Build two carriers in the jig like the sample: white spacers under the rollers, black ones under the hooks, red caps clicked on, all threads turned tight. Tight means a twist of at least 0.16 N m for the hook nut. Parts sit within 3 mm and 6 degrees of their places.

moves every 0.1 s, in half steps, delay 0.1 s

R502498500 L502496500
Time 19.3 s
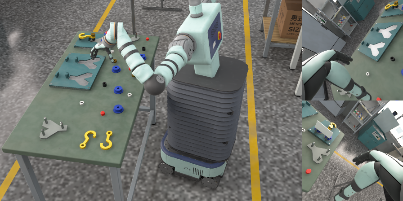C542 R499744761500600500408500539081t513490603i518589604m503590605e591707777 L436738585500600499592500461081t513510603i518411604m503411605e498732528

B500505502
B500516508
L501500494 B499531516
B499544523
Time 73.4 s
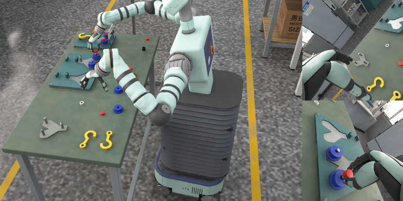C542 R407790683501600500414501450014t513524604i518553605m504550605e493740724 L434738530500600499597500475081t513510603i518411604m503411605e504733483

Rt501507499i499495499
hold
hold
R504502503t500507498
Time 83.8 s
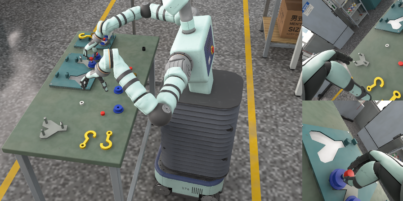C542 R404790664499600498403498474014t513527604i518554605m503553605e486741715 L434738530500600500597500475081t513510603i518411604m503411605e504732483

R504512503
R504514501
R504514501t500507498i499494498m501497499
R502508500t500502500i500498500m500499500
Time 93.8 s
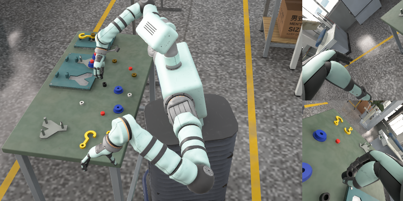C542 R424784613500600500461500408014t513524605i518552606m504550606e488712671 L452738427500600499599500513081t513510603i518411604m503411605e534732408

hold
hold
hold
hold
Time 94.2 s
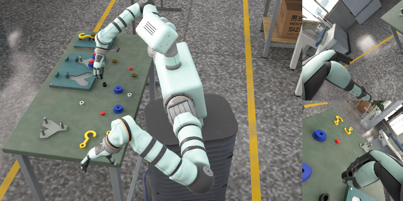C542 R424783612500600500461500408014t513525605i518552606m504550606e487712671 L451738426501600500599499513081t513510603i518411604m503411605e534732408

R491498521500510500500
R479498537500522500500
R471498550500540500500
R465498562500556500500
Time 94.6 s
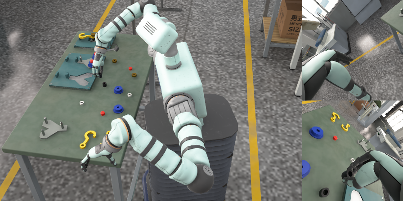C542 R421784616500600500453500411014t513525605i518552606m504550606e488711671 L451738426501600500599500513081t513510603i518411604m503411605e534732408

R463496566500568500500
R463496566500574500500
R463496566502574502500
R461496565502574502500
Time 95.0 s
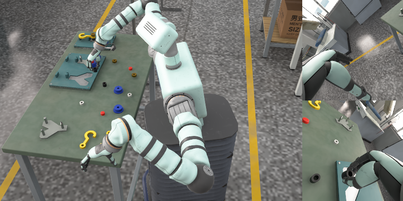C542 R413784630501600500417501444014t513525605i518552606m504550606e492708670 L452738426501600500599500513081t513510603i518411604m503411605e534732408

R461496565500574502500
R460496567502576502500
R463496566502576500500
R461496565502574500500
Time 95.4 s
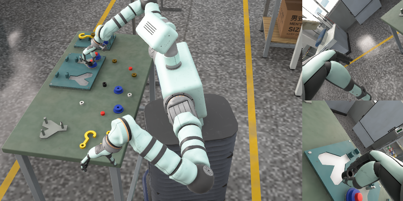C542 R404784644501600500400501497014t513525605i518552606m504550606e490709670 L451738426501600500599500513081t513510603i518411604m503411605e534732408

R460498567502574502500
R461498565502576502500
R461498565502576502500
R461500565502574500500
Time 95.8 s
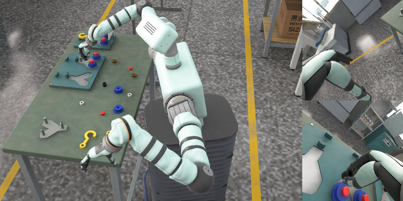C542 R395784659500600499414501551014t513525605i518552606m504550606e483718672 L451738426500600500599500513081t513510603i518411604m503411605e534732408

R463504564502570500500e439552486
R464508560504560501500
R471514547504544501500
R483518532502526500500
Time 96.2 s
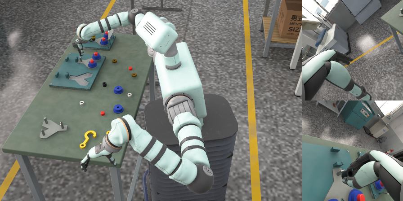C542 R387785673500600499451501587014t513525605i518552606m504550606e471729669 L451738426501600500599500513081t513510603i518411604m503411605e534733408

R494512515502512500500
R499502504
hold
hold
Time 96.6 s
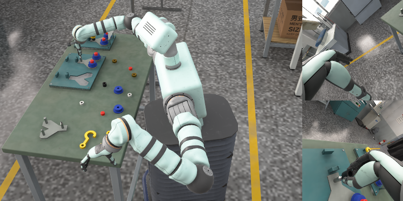C542 R384788678500600500462500593014t513525605i518552606m504550606e467733667 L451738426500600499599500513081t513510603i518411604m503411605e534733408

hold
hold
R502498498
R503500496
R503508496
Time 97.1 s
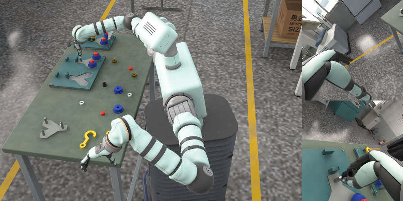C542 R384788677500600500462500592014t513525605i518552606m504550606e467733667 L451738426501600500599500513081t513510603i518411604m503411605e534733408

R502516498
R502526500t500512497
R502536500
R502538500
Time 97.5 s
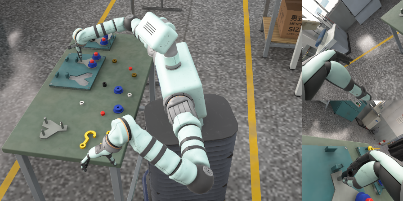C542 R384794677500600500462500592014t513524605i518552606m504550606e467735667 L451738426501600500599500513081t513510603i518411604m503411605e534733408

R502536500t501509498i500493498m500498499
R502520500t500503499i500498499m500499499
R502506500t500499500i500501500m500501500
Ri500502500m500501500
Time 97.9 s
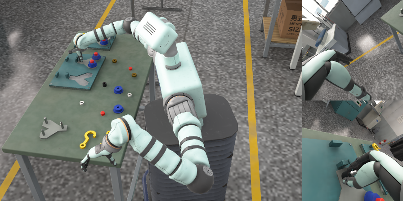C542 R384800677500600500462500592015t513523605i518552606m504550605e466739666 L451738426501600500599500513081t513510603i518411604m503411605e534733408

Rt500499500i500502500m500502500
Rt500498500i500502500m500503500
Rt500495500i500506500m500507500
Rt500494500i500507500m500509500
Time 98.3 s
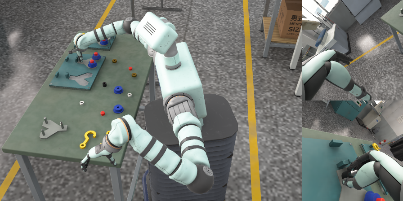C542 R384800677500600500462500592020t513521605i518555606m504553606e466739666 L451738426501600500599500513081t513510603i518411604m503411605e534733408

Rt500497500
hold
hold
R502482498
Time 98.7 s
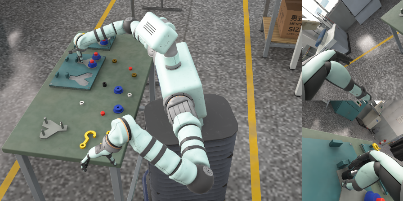C542 R384800677500600500462500592031t512517605i518561606m504561606e466739666 L451738426501600500599500513081t513510603i518411604m503411605e534733408

R502462498
R508438487
R514418470500498500500t500501500i500499500m500499500
R527430435500492500500t500495500i500504500m500504500
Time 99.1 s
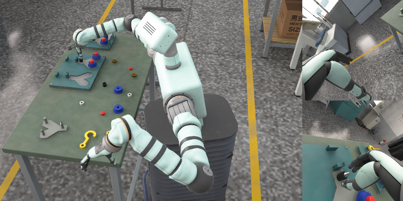C542 R385791675500600500462500592031t512518605i518561606m504561606e467735667 L451738426501600499599499513081t513510603i518411604m503411605e534733408

R540460402500486500500
R548484385498482500500
R549494382498478498500
R549496380498472498500
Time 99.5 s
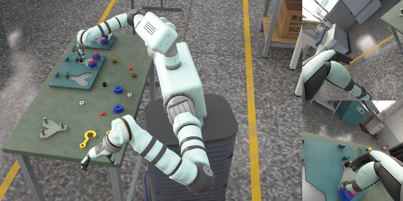C542 R393783653499600501451499587039t512513605i518565606m504565606e471729668 L452738426501600500599499513081t513510603i518411604m503411605e534732408

R549498380498466500500
R549498380498460500500
R549500380498458498500
R549500380498458498500
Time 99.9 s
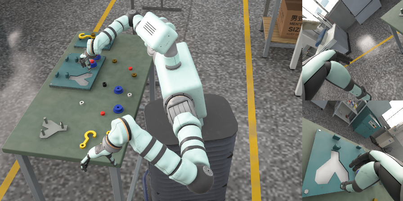C542 R403783627499600501430499571040t512513605i518565606m504565606e469729668 L451738426501600500599499513081t513510603i518411604m503411605e534732408

R549498380498456498500
R547498379498456498500
R543498377498456500500
R536498374498456500500
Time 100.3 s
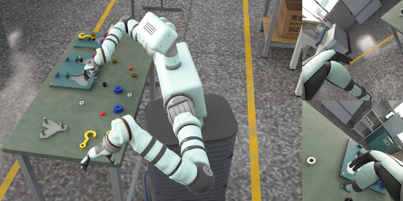C542 R413783601500600501411499545040t512513605i518565606m504565606e460734662 L451738426501600500599499513081t513510603i518411604m503411605e534732408

R528498371498458500500
R530498371500458500500
R540498370500456498500
R551498376498458498500
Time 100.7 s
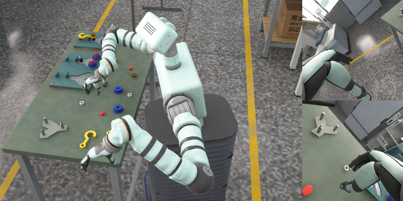C542 R420783572499600501401499514040t512513605i518565606m504565606e444742646 L451738426501600499599499513081t513510603i518411604m503411605e534732408

R561496381498462500500
R568500388498466500500e460518392
R569504396498470500500
R560518403498476500500
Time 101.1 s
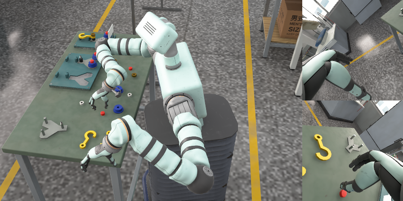C542 R433784547499600501401500486040t512513605i518565606m504565606e432744623 L451738426501600500599500513081t513510603i518411604m503411605e534732408

R546534412498480498500
R531540438498486498500e506558440
R516538470498492500500
R507526491
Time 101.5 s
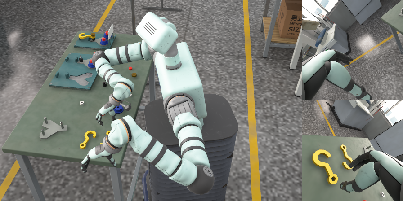C542 R441791530500600501404500474040t512513605i518565606m504565606e430751603 L451738426501600500599499513081t513510603i518411604m503411605e534732409

hold
R502500502498500500500
hold
hold
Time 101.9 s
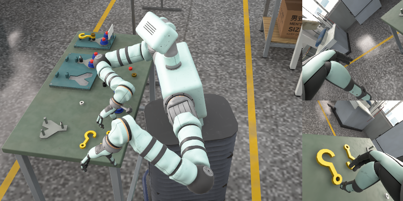C542 R442794529500600500404500473040t512513605i518565606m504565606e431755603 L452738426501600500599500513081t513510603i518411604m503411605e534732408

R502508502
R502524502
R502538500
R502544500t500503500i500497500m500498500
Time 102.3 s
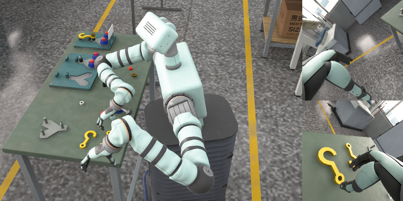C542 R441798529500600500404500473040t512513605i518565606m504565606e432758603 L451738426501600500599500513081t513510603i518411604m503411605e534732408

R502540502t500507500i500493500m500494500
R502532502
R502518502t500506500i500493500m500494500
R502506502t500505500i500492500m500494500
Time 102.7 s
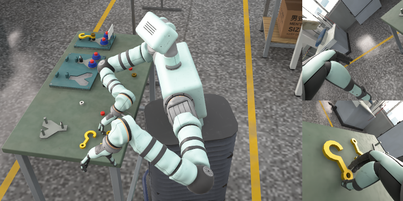C542 R441807529500600500404500473028t512519605i518559606m504560606e435765604 L451738426501600500599500513081t513510603i518411604m503411605e534732408

Rt500505500i500492500m500494500
Rt500500499i500497499m500494499
Rt501506498i499494498m500499499
Rt501513497i499491497m500499499
